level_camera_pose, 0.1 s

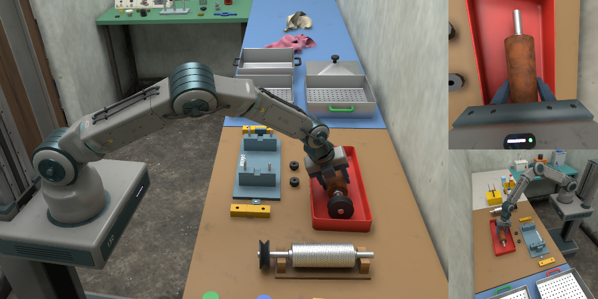R 285 762 951, 40 90 18, 92 -39 -10, 55. Camera 1647, -3 55 83, 100 5 0
R571691488540590518592461490055

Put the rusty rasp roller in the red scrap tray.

R571691488539590518592462490065
